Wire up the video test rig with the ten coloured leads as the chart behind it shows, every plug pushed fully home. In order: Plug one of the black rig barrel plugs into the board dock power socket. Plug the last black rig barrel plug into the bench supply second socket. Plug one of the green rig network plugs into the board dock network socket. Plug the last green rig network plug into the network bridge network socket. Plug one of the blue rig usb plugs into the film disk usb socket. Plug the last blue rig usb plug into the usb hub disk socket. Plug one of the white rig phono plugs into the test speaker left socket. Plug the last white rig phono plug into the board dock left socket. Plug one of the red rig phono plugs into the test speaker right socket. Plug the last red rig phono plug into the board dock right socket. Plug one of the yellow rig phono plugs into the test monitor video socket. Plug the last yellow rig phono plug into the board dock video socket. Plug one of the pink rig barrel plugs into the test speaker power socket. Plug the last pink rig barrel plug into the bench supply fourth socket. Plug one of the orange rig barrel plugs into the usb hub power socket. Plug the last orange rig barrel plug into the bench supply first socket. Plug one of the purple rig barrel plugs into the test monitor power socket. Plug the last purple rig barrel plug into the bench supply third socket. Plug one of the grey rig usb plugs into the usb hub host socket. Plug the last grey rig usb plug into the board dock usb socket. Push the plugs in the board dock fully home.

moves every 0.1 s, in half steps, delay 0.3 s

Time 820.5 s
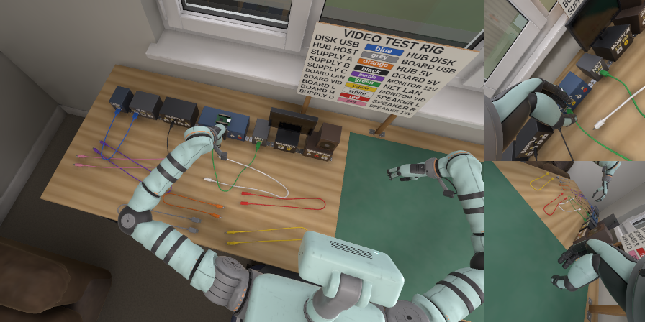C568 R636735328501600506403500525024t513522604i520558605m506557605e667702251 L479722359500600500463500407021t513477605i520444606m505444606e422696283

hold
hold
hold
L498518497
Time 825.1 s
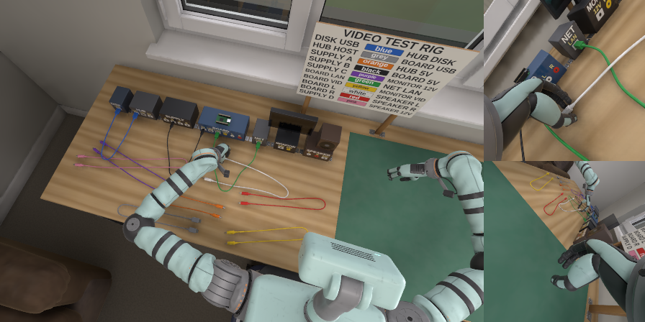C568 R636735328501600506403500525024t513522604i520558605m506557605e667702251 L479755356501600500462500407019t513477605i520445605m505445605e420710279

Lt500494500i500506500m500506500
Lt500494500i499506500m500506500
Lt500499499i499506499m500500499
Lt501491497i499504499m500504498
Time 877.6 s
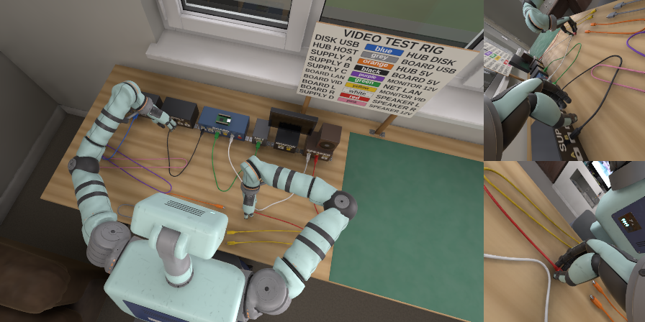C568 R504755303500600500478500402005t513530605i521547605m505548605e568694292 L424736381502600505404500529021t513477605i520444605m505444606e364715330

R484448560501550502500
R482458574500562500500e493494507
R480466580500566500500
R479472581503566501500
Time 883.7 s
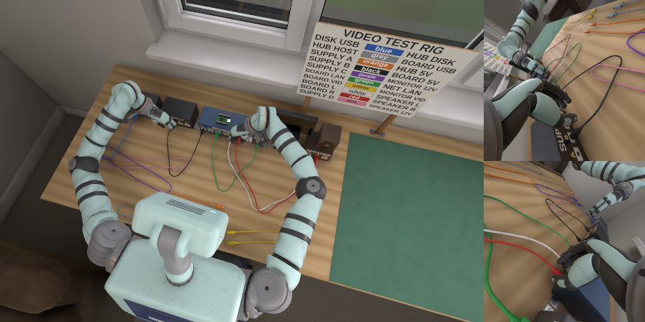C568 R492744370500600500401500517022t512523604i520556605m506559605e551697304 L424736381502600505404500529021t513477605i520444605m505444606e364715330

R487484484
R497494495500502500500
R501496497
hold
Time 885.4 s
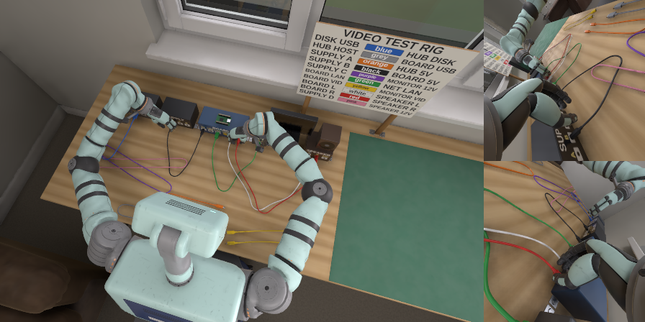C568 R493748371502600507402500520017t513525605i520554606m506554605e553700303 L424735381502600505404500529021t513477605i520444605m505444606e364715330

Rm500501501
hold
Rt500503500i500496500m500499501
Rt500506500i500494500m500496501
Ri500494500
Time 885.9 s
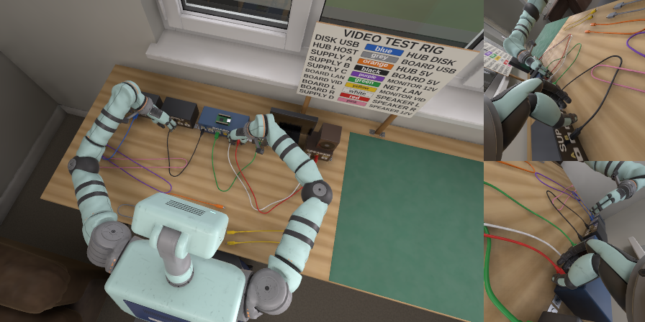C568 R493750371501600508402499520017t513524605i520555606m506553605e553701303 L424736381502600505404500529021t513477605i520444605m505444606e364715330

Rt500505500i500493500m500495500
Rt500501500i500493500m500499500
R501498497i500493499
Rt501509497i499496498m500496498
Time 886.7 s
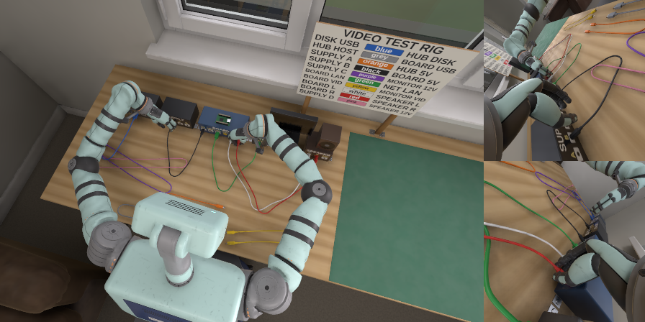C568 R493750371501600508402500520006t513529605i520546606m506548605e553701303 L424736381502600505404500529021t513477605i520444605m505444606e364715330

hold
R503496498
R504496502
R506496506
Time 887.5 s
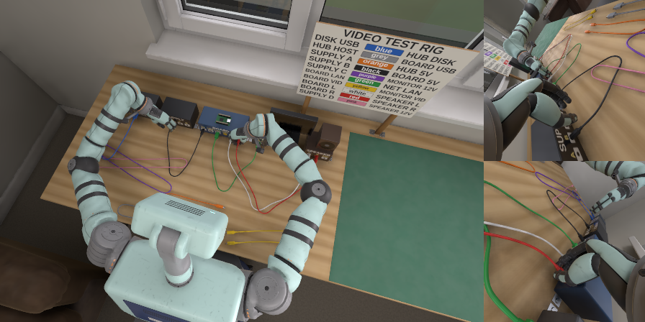C568 R493750371501600508402500519004t514530604i520546606m506549606e553701303 L423735380502600506404500529021t513477605i520444605m505444606e364715330

R502496506
R500498507
R504500507
R509502506
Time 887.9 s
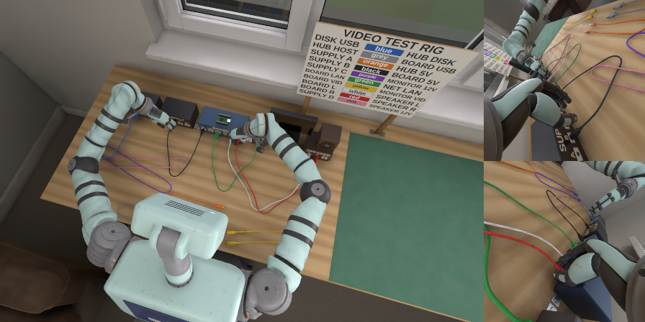C568 R493750371501600508402500519004t515530604i520546606m506548605e552701303 L424735381502600505404500529021t513477605i520444605m505444606e364715330

R509500506
R509496506
R506496501
R504496495
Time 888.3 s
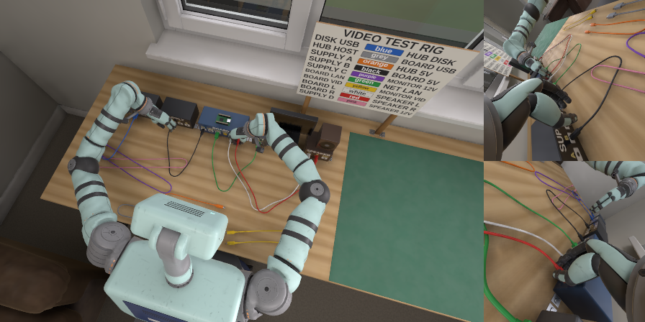C568 R493750372501600508402500519004t515530604i521546606m506548605e552701303 L424735380502600506404500529021t513477605i520444605m505444606e364715330

R504496495
R502496496
hold
hold
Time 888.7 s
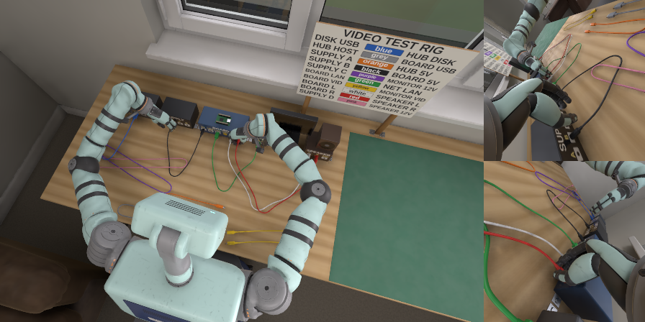C568 R493750371501600508402500519004t514531604i520547606m506549605e553701303 L424736381502600505404500529021t513477605i520444605m505444606e364715330

Rt501520492
Rt500514495i498494497m499494497
Rt499502499i500502499m500501499
Rt499494500i501509500m500506500
Rt499492500i500508500m500507500
Rt499491500i499507500m500506500
Rt499496500i499503500m500506500
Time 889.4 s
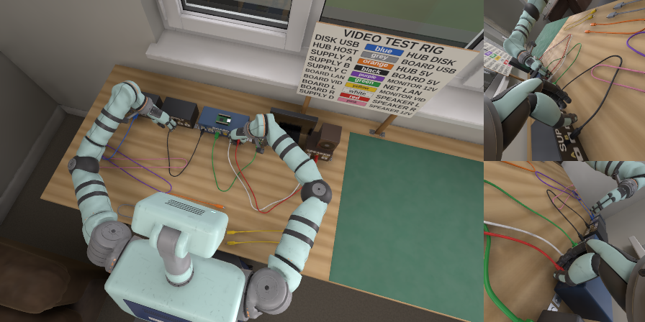C568 R493750371502600508402500520008t514530604i520550605m505551605e553701303 L424735381502600505404500529021t513477605i520444605m505444606e364715330

Rt500499500
R498496497m500505501
R497480495i500499500
R493460490m500505501
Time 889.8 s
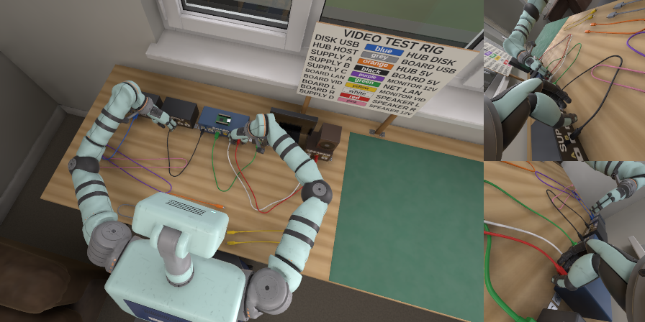C568 R493750371501600508402500520020t512522604i520556605m505554604e553701303 L424736381502600505404500529021t513477605i520444605m505444606e364715330

R486448478497504499500m500500501
R476446468497508499500m500498500
R475456469498508501500m500497500
R479466475498506501500
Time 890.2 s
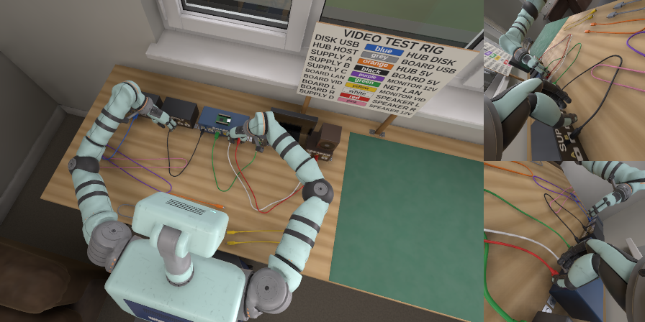C568 R491743369502600507402500521022t513523604i520555605m505559605e554696302 L424736381502600505404500529021t513477605i520444605m505444606e364715330

R490482485498504501500
R498492494
hold
hold
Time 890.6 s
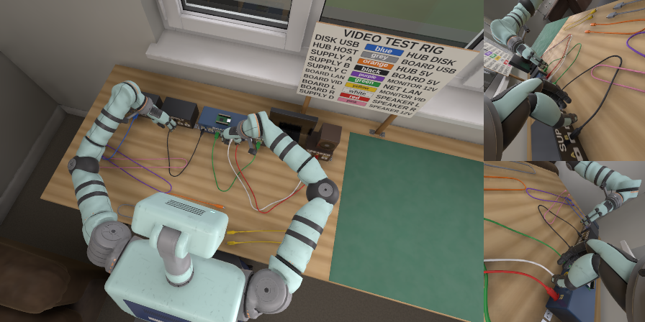C568 R487736364502600506403500526020t513523604i520555605m505556605e556692301 L424736381502600505404500529021t513477605i520444605m505444606e364715330

hold
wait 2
R501498476500486500500
R500500452500470500500
R500502431497456499500
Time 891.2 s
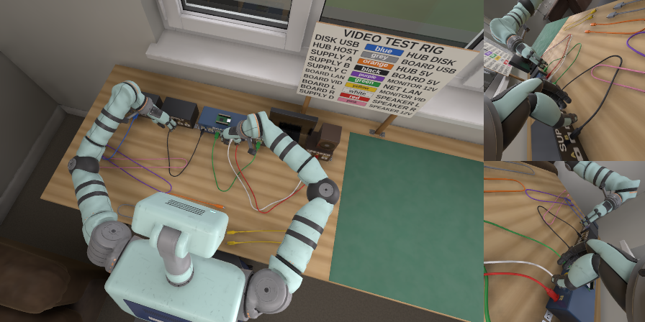C568 R487736364502600506403500526020t513523604i520555605m505556605e556692301 L424736381502600505404500529021t513477605i520444605m505444606e364715330

R501504411497444499500
R502506394497432499500
R500506383497424499500
R498506380494422499500
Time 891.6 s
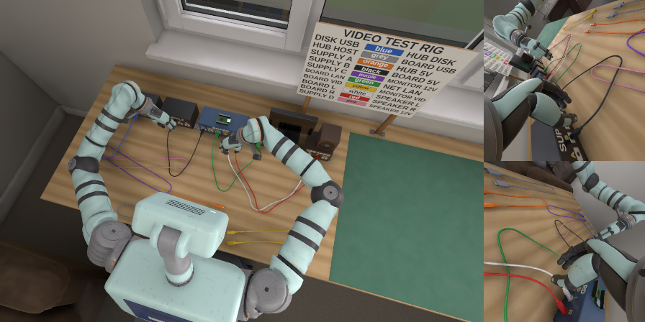C568 R487737350500600506400501494020t513523604i520555605m505556605e560693298 L424736381502600505404500529021t513477605i520444605m505444606e364715330

R499506379494422499500
R499506379496422498500
R499506379495422496500
R498506380495420496500
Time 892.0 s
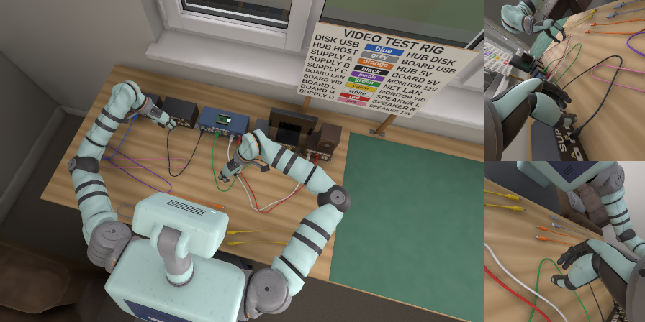C568 R487739324498600504420501440020t513523604i520555605m505556605e563692295 L424736381502600505404500529021t513477605i520444605m505444606e364715330

R499506381496422498500
R500506390496430498500
R500504405498438497500
R500502426498452497500e472490519
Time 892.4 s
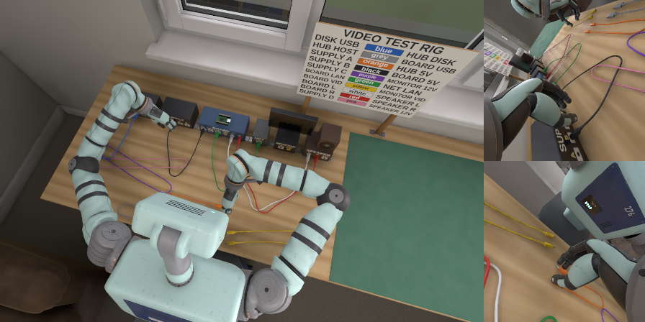C568 R487741298498600502467501406020t513523604i520555605m505556605e561690297 L424736381502600505404500529021t513477605i520444605m505444606e364715330

R499502448497466499500e475492514
R502500470497482499500
R502498489
hold
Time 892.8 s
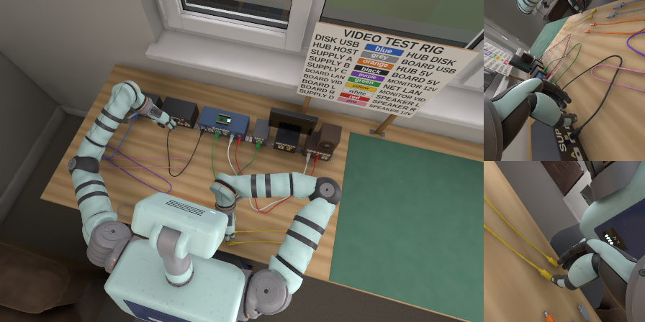C568 R487742282499600501504501400020t513523604i520555605m505556605e555688301 L424735381502600505404500529021t513477605i520444605m505444606e364715330

R501498497
hold
hold
hold
R504512502
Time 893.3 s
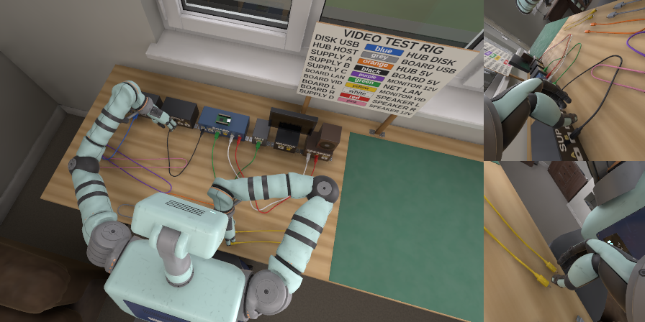C568 R487742281500600500506500400020t513523604i520555605m505556605e554688301 L424736381502600505404500529021t513477605i520444605m505444606e364715330

R506528506500498500500
R507536507
R507536507
R505532504
R503528501
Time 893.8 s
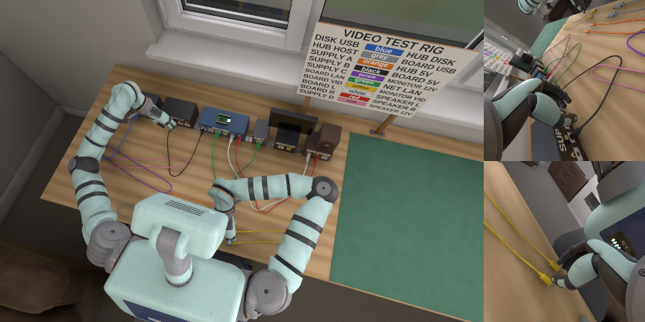C568 R488746282500600499507499400020t513523604i520555605m505556605e554691301 L424736381502600505404500529021t513477605i520444605m505444606e364715330

R502520499
R501514497
R501506497501498502500
hold
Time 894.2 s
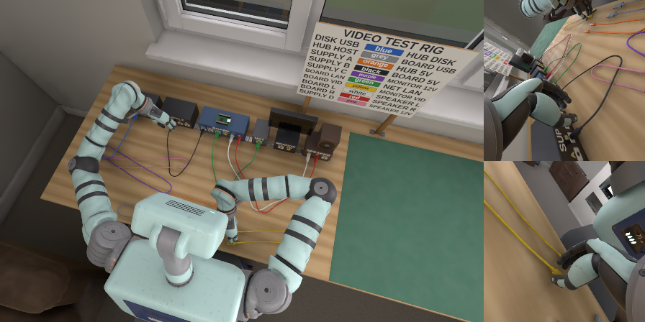C568 R489754283500600500507500400020t513523604i520555605m505556605e554695302 L424736381502600505404500529021t513477605i520444605m505444606e364715330

R501502497500500500500i500501500
hold
hold
hold
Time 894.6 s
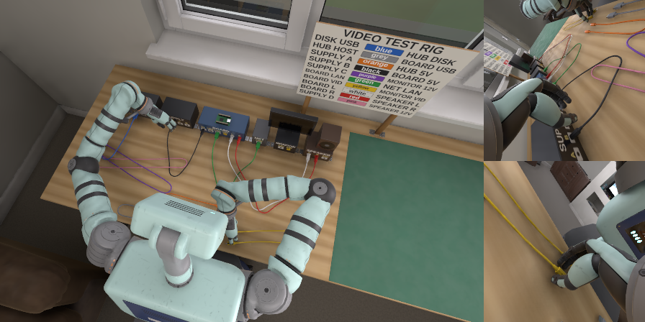C568 R489755283500600500507500400020t513523604i520555605m505556605e554695302 L424736381502600505404500529021t513477605i520444605m505444606e364715330

hold
Rt500505500i500496500m500495500
hold
Ri500495500m500495500
Rt500506500i500495500m500495500
Rt500506500i500495500m500495500
Rt500507500i500495500m500495500
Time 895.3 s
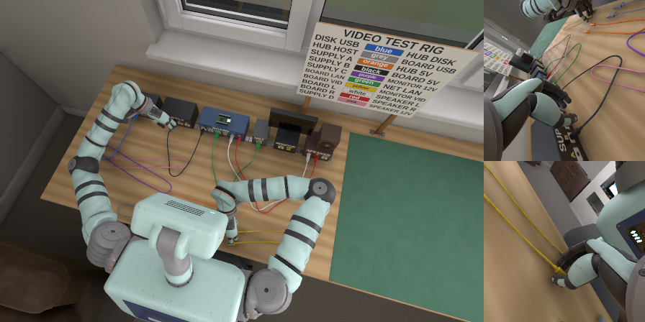C568 R489755283500600500507500400016t513524605i520552605m505552605e554695302 L424736381502600505404500529021t513477605i520444605m505444606e364715330

Rt500509499i500495500m500494500
Rt500510499i500495500m500494500
Rt500510497i500498499m500498498
Rt501517494i499496497m500496496
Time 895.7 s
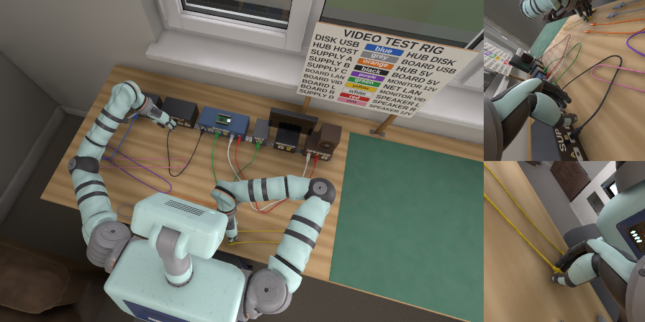C568 R489755283500600501507501400010t513525606i520547606m505547606e554695302 L424736381502600505404500529021t513477605i520444605m505444606e364715330

Rt502524491i498493496m499493495
Rt502524491m499492496
R502492496i498492497m499491496
R502474496
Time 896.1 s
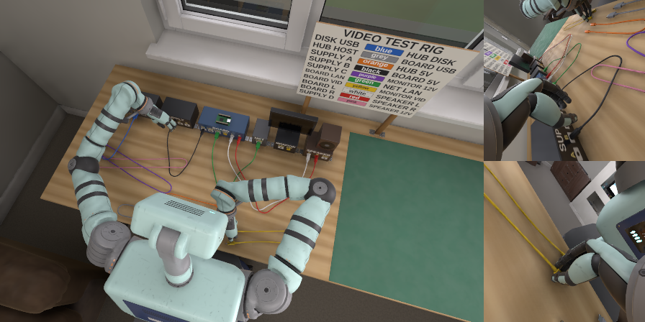C568 R489755283500600501507501400006t513527605i520545605m506546605e554695302 L424736381502600505404500529021t513477605i520444605m505444606e364715330

R510454508500510500500t501521492i498491496m499490495
R525442527500526500500
R541444548500544500500
R557452565500558500500
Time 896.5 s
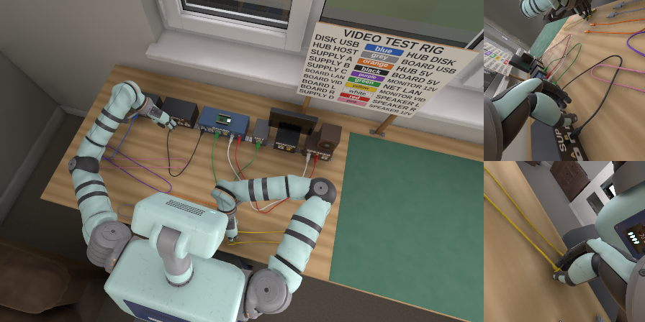C568 R489752283500600500507500400005t513528605i520546605m505546606e554694302 L424736381502600505404500529021t513477605i520444605m505444606e364715330

R565458574500564500500
R564464575501566502500
R564470575501568502500
R565478574500568500500
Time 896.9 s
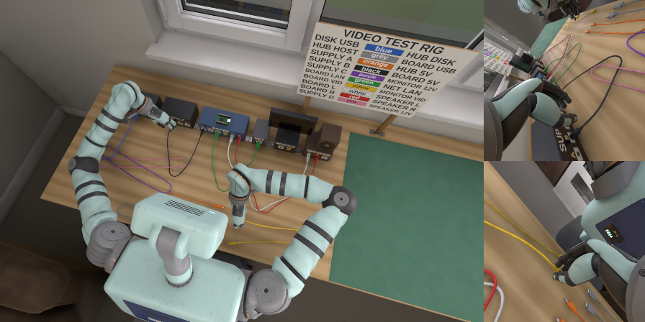C568 R499740296499600500470500405005t513528605i521545605m504546606e570687288 L424735381502600505404500529021t513477605i520444605m505444606e364715330

R565488577502568499500
R565498577502568499500
R564508575502568499500
R564518575502568499500e510510486
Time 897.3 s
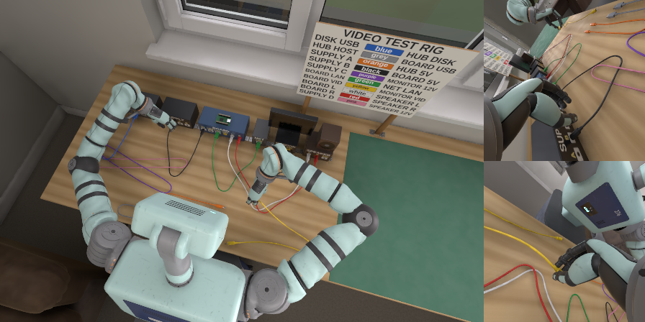C568 R513734314499600501426499432005t513528605i521545605m504546606e579687277 L424735381502600505404500529021t513477605i520444605m505444606e364715330

R564524575502566499500
R560526573503564498500
R553528566503556498500
R541532555504544499500
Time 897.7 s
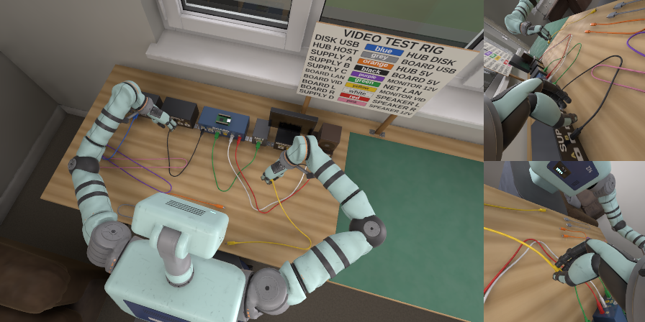C568 R527737331499600501402499478005t513528605i521545605m504546606e582689273 L424736381502600505404500529021t513477605i520444605m505444606e364715330

R527536542503528501500
R515534531502512499500
R505526518
hold
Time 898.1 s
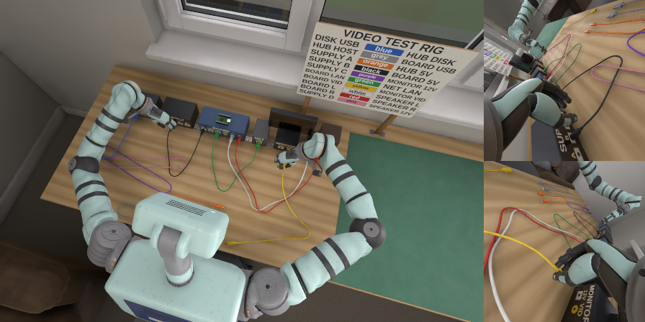C568 R538744345500600502401500516005t513528605i521545605m504546606e582693274 L424735381502600505404500529021t513477605i520444605m505444606e364715330

hold
hold
hold
R499498498
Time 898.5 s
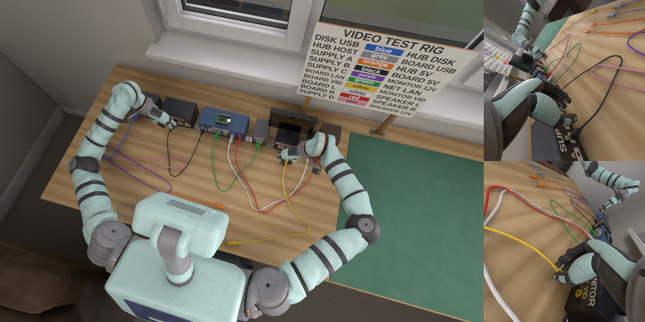C568 R539749349500600502402500519005t513528605i521545605m504546606e581695276 L424736381502600505404500529021t513477605i520444605m505444606e364715330

hold
hold
R502498511498496501500
R506498524494492502500
R506498527494494502500
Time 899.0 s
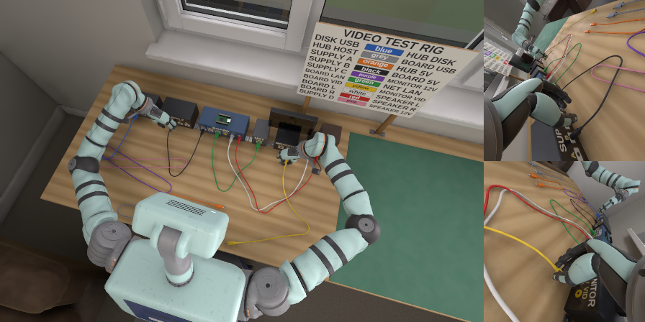C568 R539749349501600502402500519005t513528605i521545605m504546606e581695276 L424736381502600505404500529021t513477605i520444605m505444606e364715330

R505496523497496499500
R504496517
R503496512
R505498508
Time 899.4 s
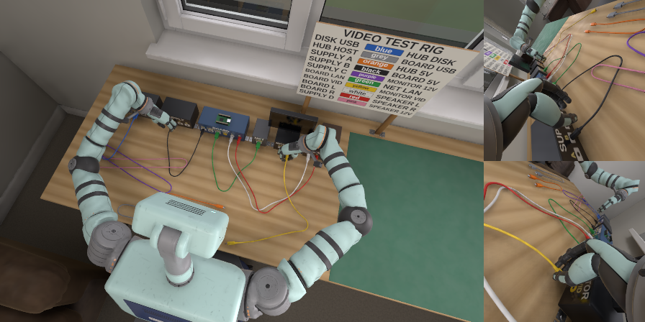C568 R540749354499600499401499515005t513528605i521545605m504546606e577696282 L424736381502600505404500529021t513477605i520444605m505444606e364715330

R506502506
R505498504
R505492504
R507494503
